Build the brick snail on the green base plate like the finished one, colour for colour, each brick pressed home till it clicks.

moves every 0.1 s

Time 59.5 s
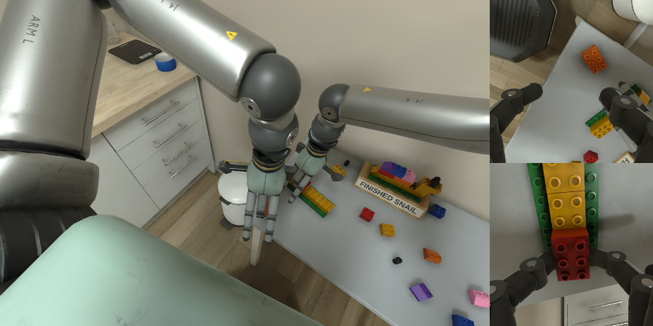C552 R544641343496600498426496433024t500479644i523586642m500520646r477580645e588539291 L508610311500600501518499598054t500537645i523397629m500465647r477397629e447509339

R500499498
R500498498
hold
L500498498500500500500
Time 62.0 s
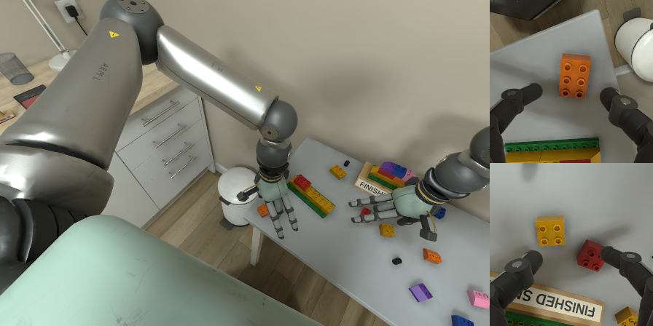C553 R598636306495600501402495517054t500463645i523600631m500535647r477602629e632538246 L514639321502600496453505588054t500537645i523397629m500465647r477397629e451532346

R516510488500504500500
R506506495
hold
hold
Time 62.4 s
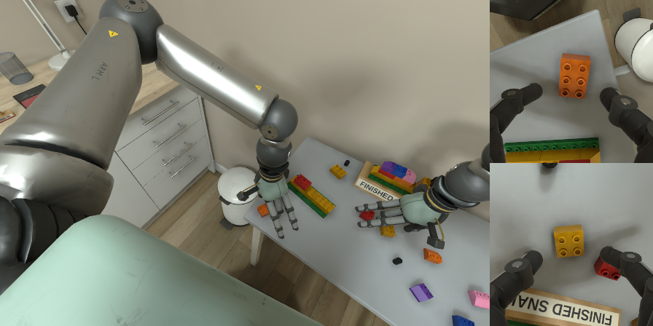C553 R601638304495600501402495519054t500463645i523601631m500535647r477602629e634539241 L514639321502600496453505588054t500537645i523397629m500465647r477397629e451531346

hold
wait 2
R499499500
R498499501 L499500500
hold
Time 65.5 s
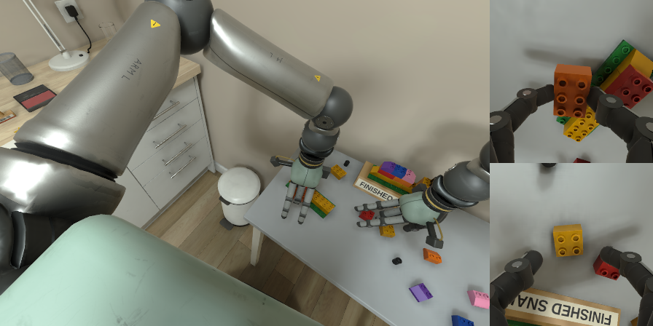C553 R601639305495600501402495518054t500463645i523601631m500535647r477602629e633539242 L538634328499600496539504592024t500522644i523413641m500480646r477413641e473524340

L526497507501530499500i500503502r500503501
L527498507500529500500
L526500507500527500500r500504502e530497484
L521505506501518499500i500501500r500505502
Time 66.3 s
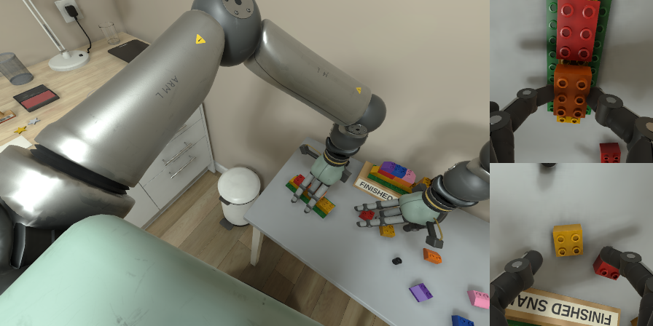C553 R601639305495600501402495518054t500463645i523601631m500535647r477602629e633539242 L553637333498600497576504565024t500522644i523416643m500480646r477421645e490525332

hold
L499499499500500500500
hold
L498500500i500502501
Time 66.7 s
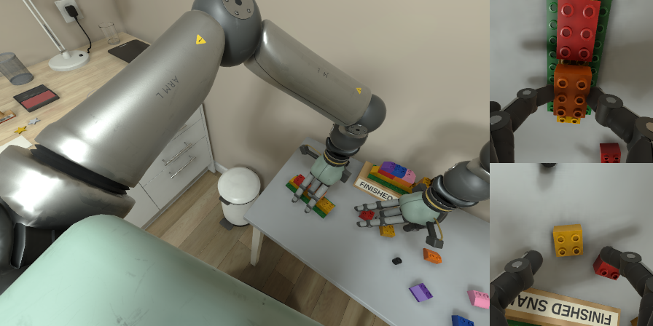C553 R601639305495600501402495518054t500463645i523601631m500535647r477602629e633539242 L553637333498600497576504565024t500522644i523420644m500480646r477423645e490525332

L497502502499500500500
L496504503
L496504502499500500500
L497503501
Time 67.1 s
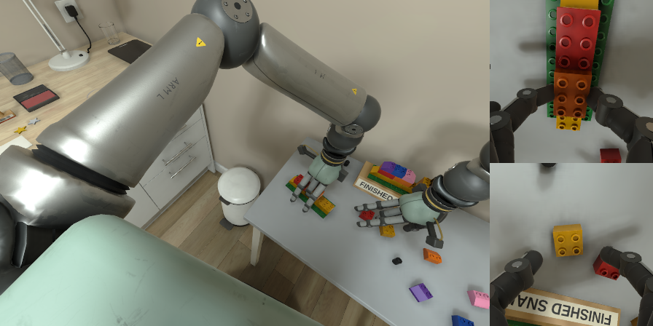C553 R601639305495600501402495518054t500463645i523601631m500535647r477602629e633539242 L552639334497600496576505565024t500522644i523421645m500480646r477423645e489526332

L499502500
L499501500
L499501499
L499501499
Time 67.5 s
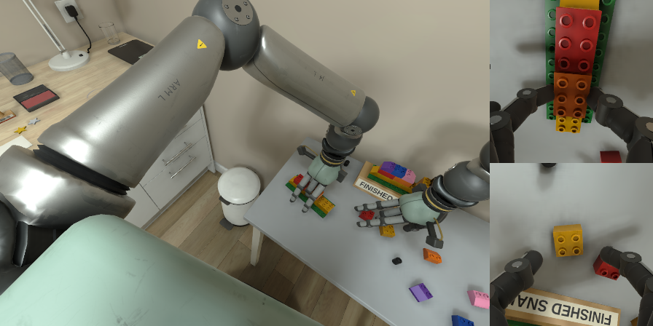C553 R601639305495600501402495518054t500463645i523601631m500535647r477602629e633539242 L552640334497600496576505565024t500522644i523421645m500480646r477423645e489527333

L499504499
L499507499
L498510499
L498512500
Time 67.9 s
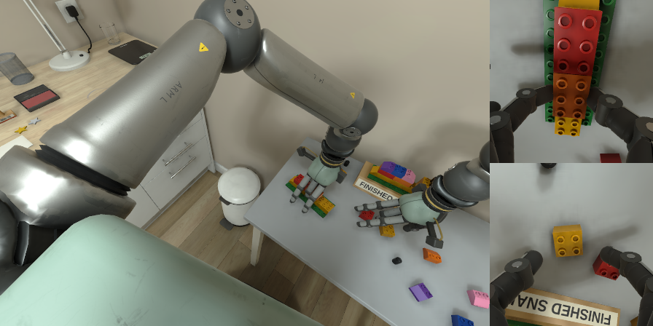C553 R601639305495600501402495518054t500463645i523601631m500535647r477602629e634539242 L552641335498600496576504565024t500521644i523421645m500479646r477423645e490528333

L498510499
L498508499
L498503499
L498498499
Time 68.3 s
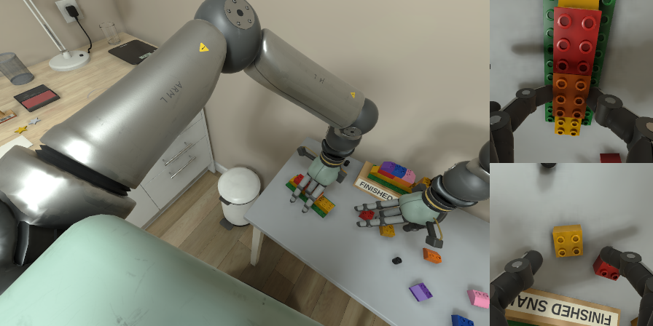C553 R601639305495600501402495518054t500463645i523601631m500535647r477602629e633539242 L552641334497600496576505565024t500521644i523421645m500479646r477423645e490528333

L498498499
hold
hold
hold
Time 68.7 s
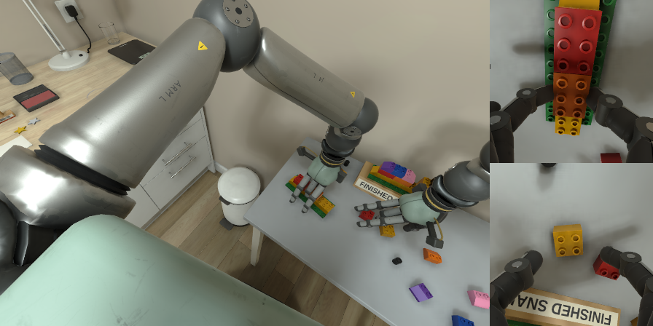C553 R601639305495600501402495518054t500463645i523601631m500535647r477602629e633539242 L552641334497600496576505565024t500521644i523421645m500479646r477423645e490528333

hold
R499505500500501499500t500502500i500502498m500498500 L499498500t500476489m500537481
R500511499t500505500m500495500 Lt500492497m500514496
R500514499 Lt500501500m500501500
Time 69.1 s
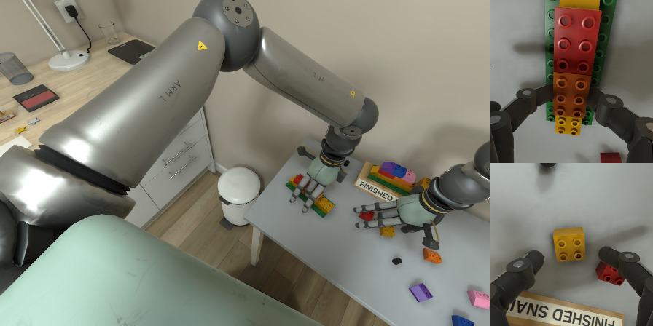C553 R601642304496600501402496519049t500466645i523600631m500532647r477602629e633540243 L552641334497600496576505565026t500522644i523421645m500478647r477423645e489527333

R500513500t500505500m500495500 L499498499m500500499
R499510500t500505500m500495500 L499496499m500500499
R499507499t500505500m500495500 L498492499t500500499m500500499
Rt500506500m500495500 L496485500t500503500i500498499m500498500r500498499
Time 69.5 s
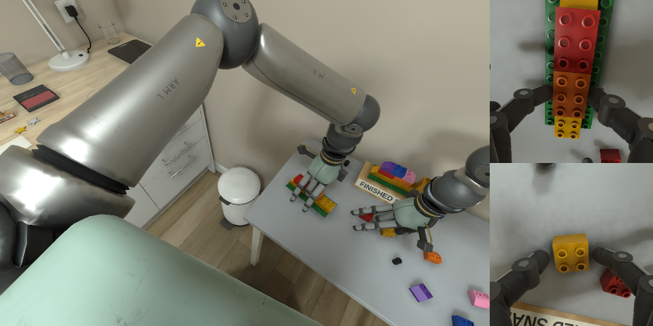C553 R601646304496600501402496519038t500471645i523600631m500527647r477602629e633543243 L552638334497600496576505565030t500524644i523421645m500476646r477423645e489526333

R499500499t500506500m500495500 L491479502t500508500i500491495m500494500r500490495
Rt500506500m500495500 L478476508501500500500t500512500i500486492m500490500r500483491
Rt500506500m500495500 L464477515t500511501i500486492m500490500
Rt500506500m500498500 L454481520501500499500t500507501i500487491m500494500r500488492e458480511
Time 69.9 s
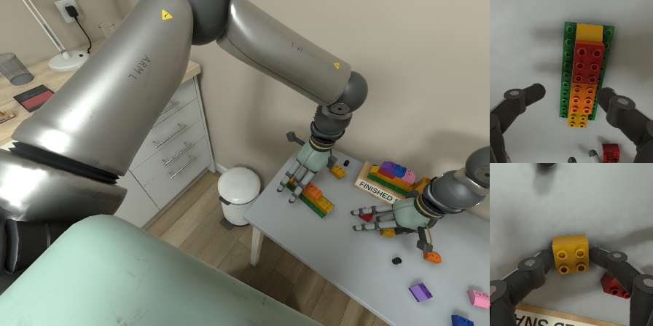C553 R601646305496600501402496519029t500476645i523600631m500523647r477602629e633543244 L541629339498600497576504565050t500534644i523407637m500467646r477407637e479519336

R498497500t500512496i500501499m500482494r500499501 L449486521501500499500i500491493r500490492e455481509
R498489500t500523490i500498501m500464482r500496503 L447487521502500499500i500493494e452485508
R495481501500499500500t500531483i500495504m500453470r500493506 L449488520r500495496e452491507
R485476506500494500500i500494505r500494505 L452489519501500500500i500497497r500497498e452501508
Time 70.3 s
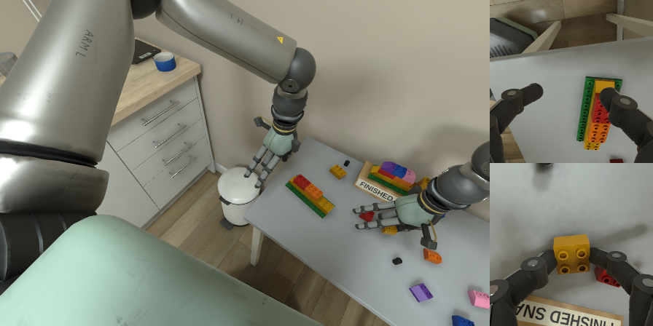C553 R600641305496600501402496518025t500479644i523594636m500522646r477598633e633541243 L518623348499600499576501565053t500536645i523399630m500466646r477398630e457512339

R474476511500487500500t500531484i500496503m500453470r500494505 L457492518501500499500e456506506
R467482514500480499500i500497502r500494505 L468500514e469510505
R464490515499475499500i500497502m500452470r500494504 L480504508e482514505
R463494516500473500500 L492503503e494510503
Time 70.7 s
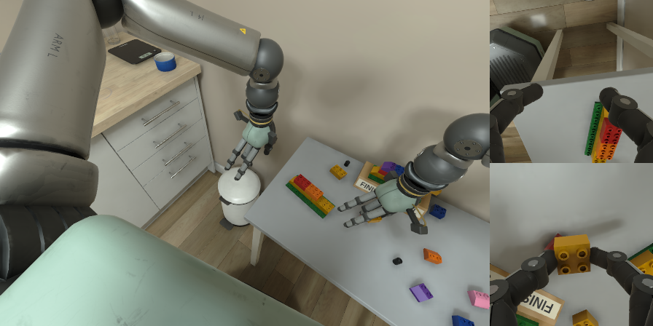C553 R586634311497600499401497485025t500480644i523590639m500522646r477590639e628536253 L507623353500600499576500565053t500536645i523398629m500466646r477397629e442515341

R464495516500473500500i500497502r500496502 L498501500e501504501
R463495515500473500500r500495503
R462496515500474501500r500494503
R464499515500476501500e475495528
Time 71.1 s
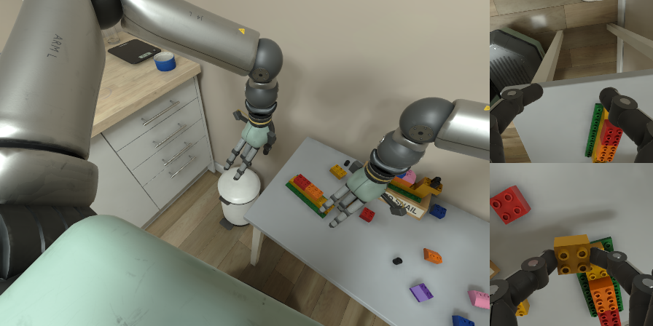C553 R572633318497600498413496451025t500480644i523588641m500522646r477585642e618534267 L506623353500600500576500565053t500536645i523398629m500466646r477397629e441516342

R467501514500480500500r500496502
R477505509501488500500r500496502
R486509505501495500500
R495509501
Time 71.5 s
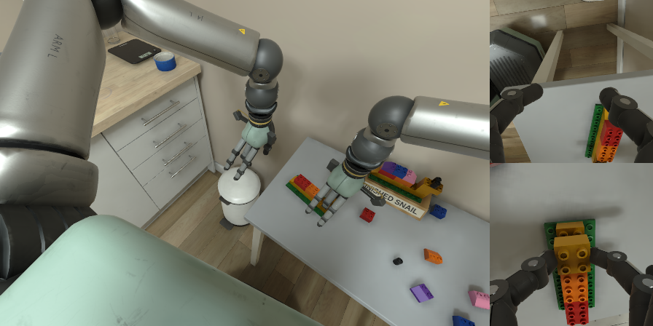C553 R561636322497600497425496434025t500480644i523588641m500522646r477580644e610534275 L507623353500600500576500565053t500536645i523398629m500466646r477397629e441516341

R499506499r500497501
hold
hold
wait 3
R501499499
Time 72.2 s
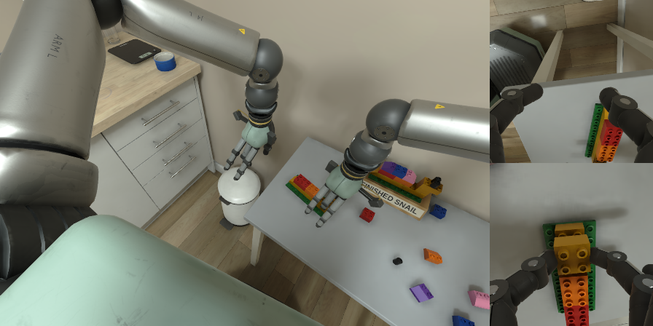C553 R561637322497600498425496434025t500480644i523588641m500522646r477577645e610535275 L507623353500600500576500565053t500536645i523398629m500466646r477397629e441516341

hold
hold
hold
R501502499499501501500
R501504499498501502500
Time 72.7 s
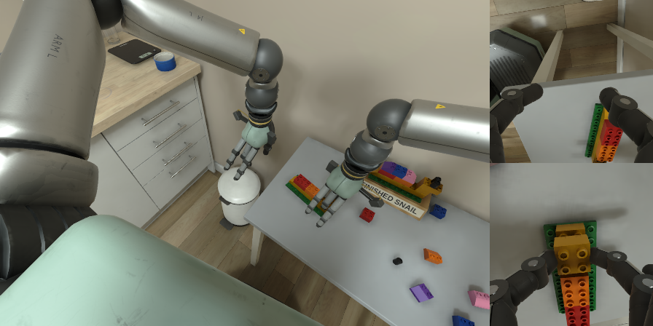C553 R561637322497600497424496435025t500480644i523588641m500522646r477577645e610535275 L507623353500600500576500565053t500536645i523398629m500466646r477397629e441516341

R500504499
R500503499
R500502499
R500501499
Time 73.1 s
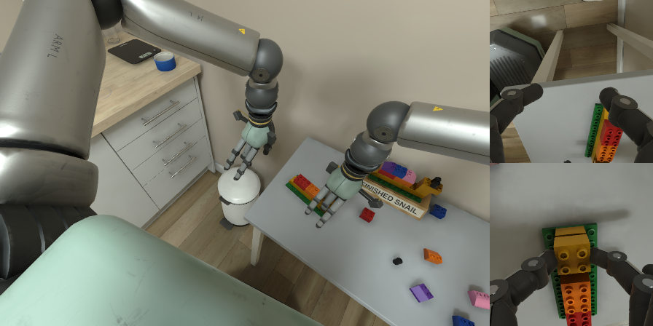C553 R561639322495600496424494435025t500480644i523588641m500522646r477577645e610537275 L507623353500600500576500565053t500536645i523398629m500466646r477397629e441516341

R500501499
R500501499
R500503499
R500506499
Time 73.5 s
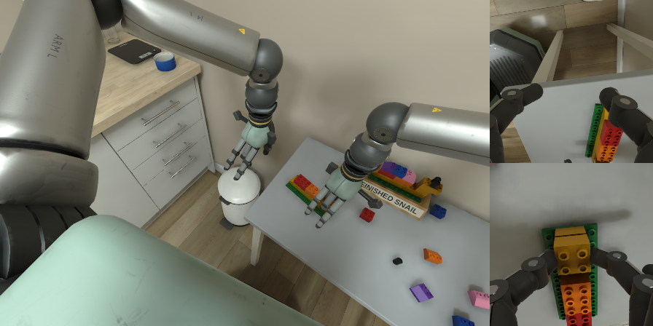C553 R561640322495600496424494435025t500480644i523588641m500522646r477577645e610537276 L507623353500600500576500565053t500536645i523398629m500466646r477397629e441516342

R500508499
R500510498
hold
hold
R500503498
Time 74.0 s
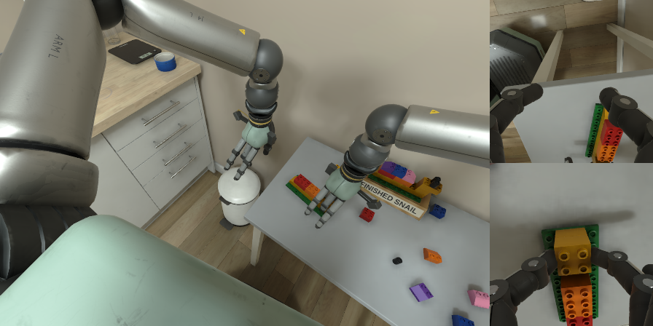C553 R561641323495600496424494435024t500480644i523588641m500522646r477577645e610538276 L507623354500600500576500565053t500536645i523398629m500466646r477397629e442516342

R500498498
hold
R499499499
hold
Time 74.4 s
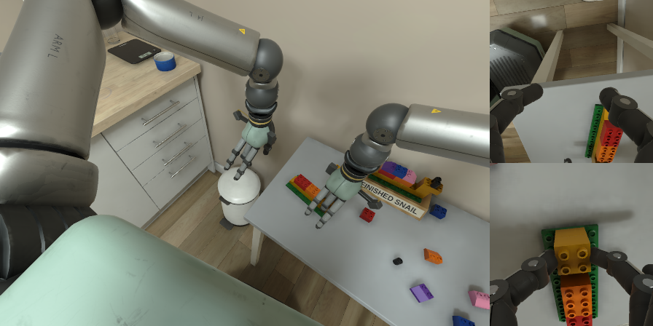C553 R561640322495600496424494435024t500480644i523588641m500522646r477577645e610538275 L507623353500600500576500565053t500536645i523398629m500466646r477397629e441516341

hold
R500498499t500524489m500462480
Rt500508497m500486496
R500498499t500499500m500500501
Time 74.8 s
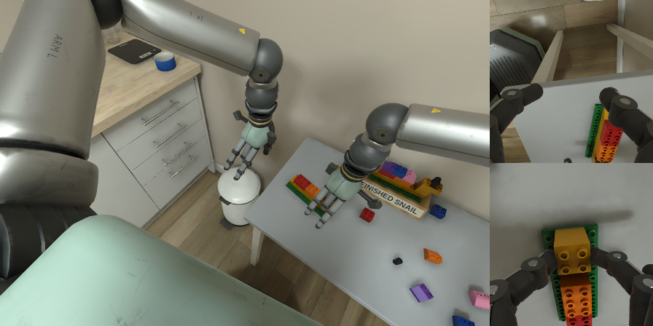C553 R561640322495600496424494435026t500479644i523588641m500522647r477577645e610538275 L507623353500600500576500565053t500536645i523398629m500466646r477397629e441516341

Rm500501500
R500496499
R500492498t500500499m500500499
R503484496t500498500m500501500
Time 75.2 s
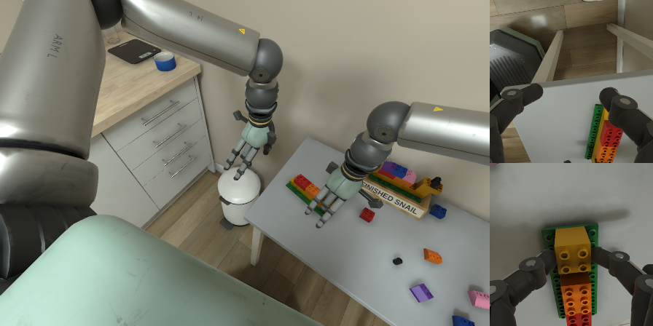C553 R561638322495600496424494435030t500477644i523588641m500525647r477577645e610537275 L507623353500600500576500565053t500536645i523398629m500466646r477397629e441516341

R510479492500501500500t500492500i500505497m500505499r500508496
R525482481500505500500t500487500i500508494m500510499r500516491
R539489469500509500500t500488501i500511492r500517490e532492463
R547496462500514500500i500510492m500506500r500516490e536497454
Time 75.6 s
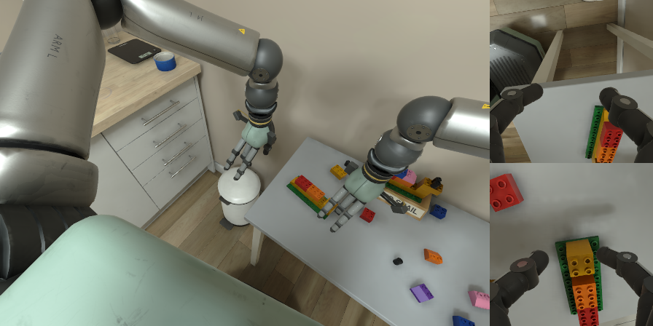C553 R572631314495600496420494441048t500468644i523594636m500533646r477591638e620532264 L507623353500600500576500565053t500536645i523398629m500466646r477397629e441516341

R550500461500518500500i500507494r500510493e535502449
R551503461500519500500t500498500i500504496r500507494e531505446
R549503462500519500500i500504496
R549503461500520499500i500504496
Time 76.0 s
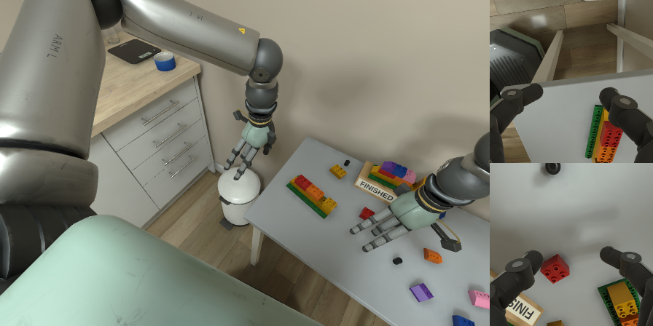C553 R594632298494600499406494466053t500464645i523599633m500535646r477600632e633534240 L506623353500600500576500565053t500536645i523398629m500466646r477397629e441516342

R550502461500520499500
R549502461500519499500r500502498
R550503460499520499500e507508447
R550503461499520500500r500502498e503507450
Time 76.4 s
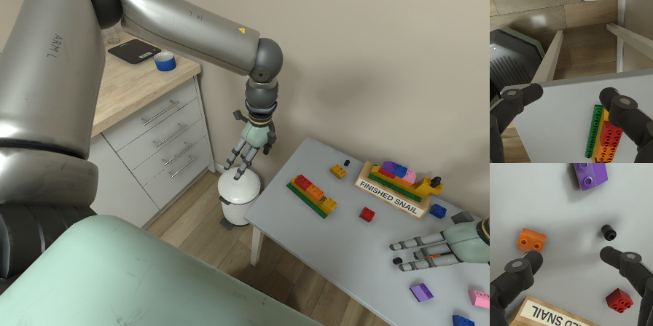C553 R616633281495600500400495496054t500463645i523599633m500535646r477597634e639538214 L506623353500600500576500565053t500536645i523398629m500466646r477397629e441516342

R548502462500519499500
R545503464500516499500
R542505468500512499500
R530507477500507499500
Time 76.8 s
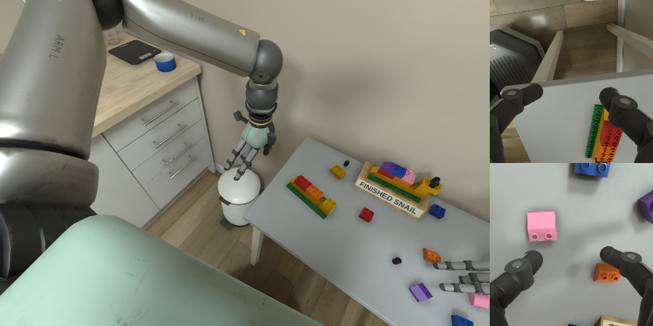C553 R637636266495600502402495520054t500463645i523599633m500535646r477596635e638544195 L506624354500600500576500565053t500536645i523398629m500466646r477397629e441516342

R517508486
R507505494
R501501498
hold
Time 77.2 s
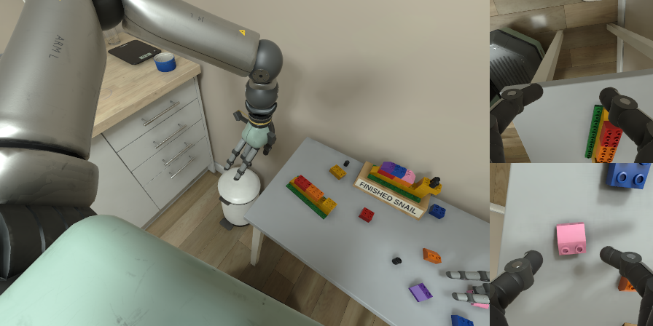C553 R642639262496600502403495522054t500463645i523599633m500535646r477596635e637545192 L506624354500600500576500565053t500536645i523398629m500466646r477397629e441516342

hold
hold
hold
R498499501
R497499501
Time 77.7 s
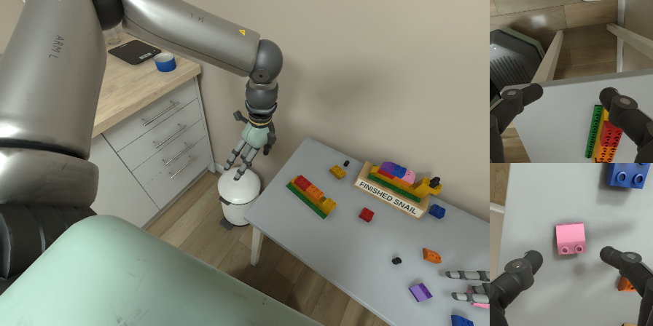C553 R642639263496600502403496522054t500463645i523599633m500535646r477596635e637545192 L506624354500600500576500565053t500536645i523398629m500466646r477397629e441516342

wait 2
R499498499
R499499499t500502500m500499500r500507494
R499504500499501500500t500505500m500495500
R500510500
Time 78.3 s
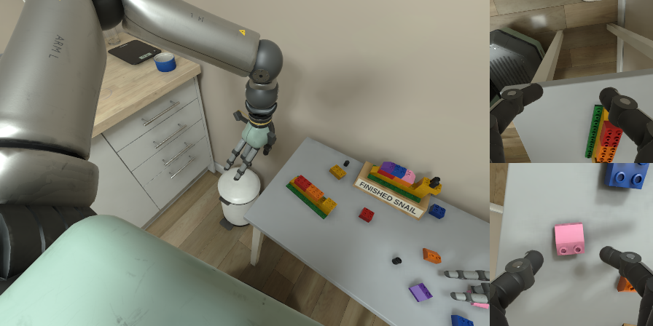C553 R641640263496600501403496523051t500465645i523599633m500534646r477599633e638545193 L507624354500600500576500565053t500536645i523398629m500466646r477397629e441516342

R500513501t500505500m500495500
R499513500t500505500m500495500
R499510500t500505500m500495500
R499506500t500505500m500495500
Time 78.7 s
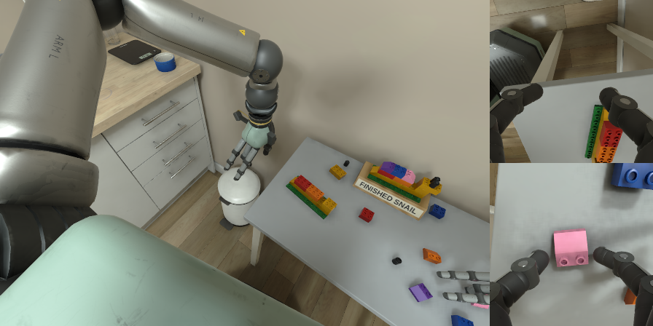C553 R642645263496600501403496523040t500470645i523599633m500527646r477601631e638546195 L506624354500600500576500565053t500536645i523398629m500466646r477397629e441516342

R499502499t500505500m500496500
Rt500505500m500496500
Rt500505500m500496500
Rt500505500m500496500
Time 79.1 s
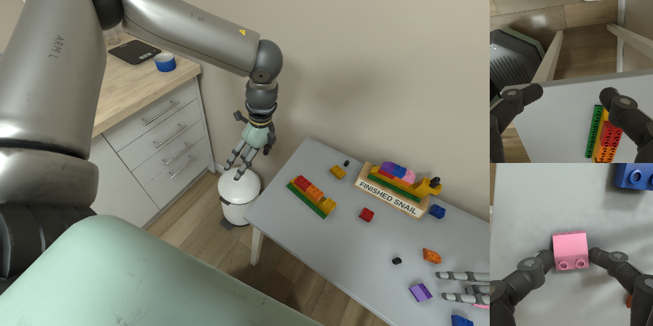C553 R642646263496600501403496523029t500476645i523599633m500523647r477601631e638546195 L506624354500600500576500565053t500536645i523398629m500466646r477397629e441516342

Rt500501500m500499500
R498497500t500512495i500502498m500481493r500500499
R497489501t500524489i500499501m500464482r500497502
R494479503t500532484i500496503m500455472r500495504
R483474512500498500500i500495504r500495504
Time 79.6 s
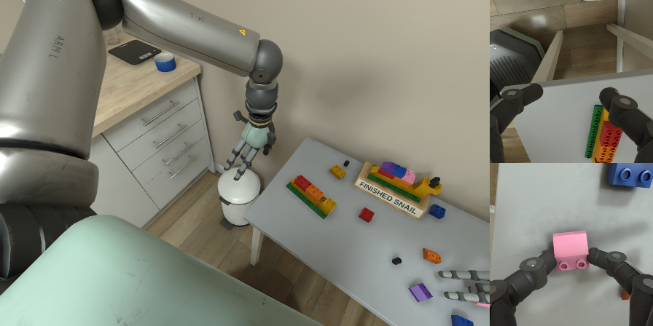C553 R641642264496600501403496523025t500478644i523596635m500521646r477595636e638545194 L506624354500600500576500565053t500536645i523398629m500466646r477397629e441516342

R471474522500496500500i500494504m500455472r500496503e502488523
R461482530500492500500i500494504r500497502e504486533
R455489534500487500500e503487542
R454494534499485500500i500494503r500499500e501488549
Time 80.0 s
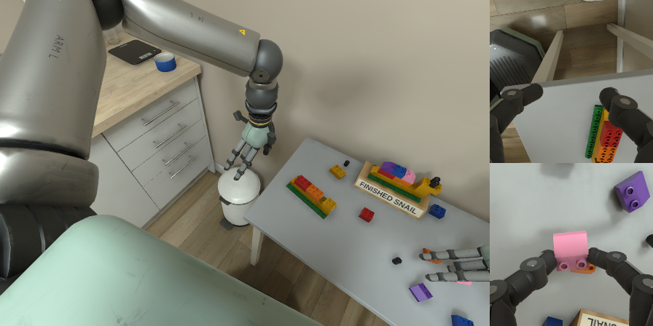C553 R625634276496600500401496511025t500479644i523590639m500521646r477588641e639540206 L506624354500600500576500565053t500536645i523398629m500466646r477397629e441516342

R454494535500484500500e497488553
R453495535500483500500i500494503r500502499
R453495535500484500500i500494503
R453494535500484500500i500494503
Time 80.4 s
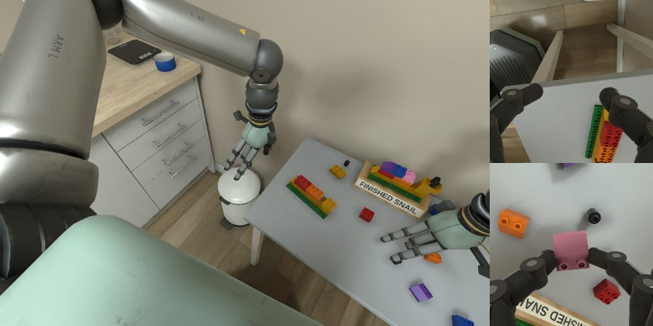C553 R605632291496600498401496486025t500479644i523583643m500521646r477586642e637535230 L507624353500600500576500565053t500536645i523398629m500466646r477397629e441516342

R455494534501484501500e482492552
R455495534501484501500e479491550
R454494534501484500500e472485552
R454494535500484500500e468484551
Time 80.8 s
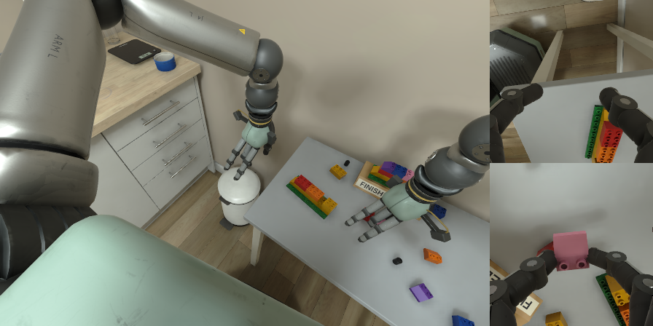C553 R587630304496600498406496465025t500479644i523579645m500521646r477588641e627530252 L506623353500600500576500565053t500536645i523398629m500466646r477397629e441516342

R453494535500483500500e466490548
R454495534500484500500e464496544
R455495534501485500500e462499541
R459497531501489501500e463500535
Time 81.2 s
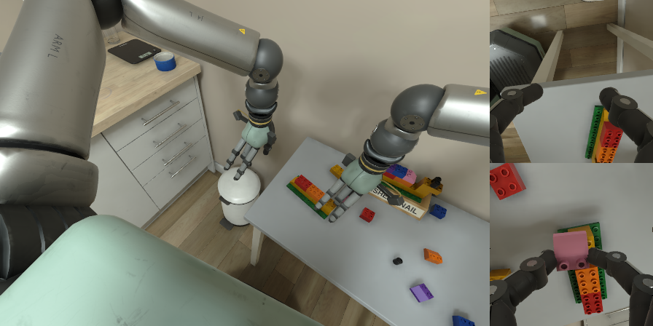C553 R567628320497600497418496443025t500479644i523579645m500521646r477588641e611527272 L507623353500600500576500565053t500536645i523398629m500466646r477397629e441516341

R463500527500492501500
R475505518
R485509510501499500500
R495509503
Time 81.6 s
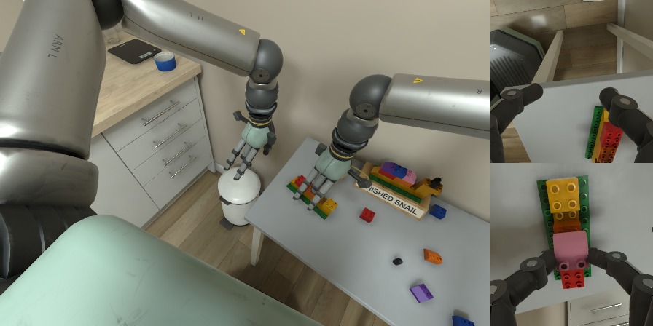C553 R553630331497600496424496435025t500479644i523579645m500521646r477588641e600529281 L507624353500600500576500565053t500536645i523398629m500466646r477397629e442516341

R500506500
R501502499
hold
hold
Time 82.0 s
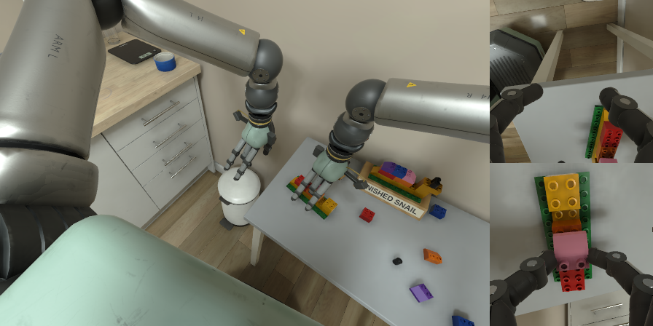C553 R553632331497600497424496435025t500479644i523579645m500521646r477588641e600530282 L507624353500600500576500565053t500536645i523398629m500466646r477397629e441516341

hold
hold
R501500498
hold
hold
R501499499
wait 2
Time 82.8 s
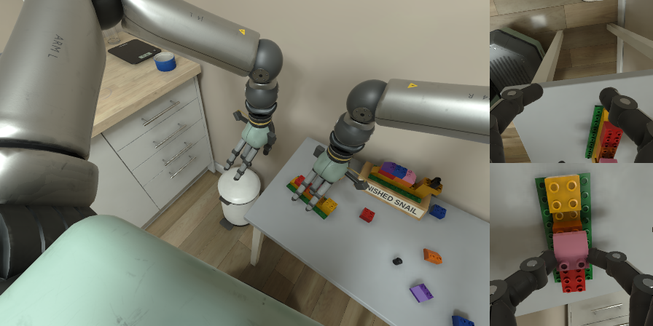C553 R553632331497600497424496435025t500479644i523579645m500521646r477588641e600530282 L507624353500600500576500565053t500536645i523398629m500466646r477397629e441516341

R501501499500500501500
R503503499500499502500
R502504499
R501503499
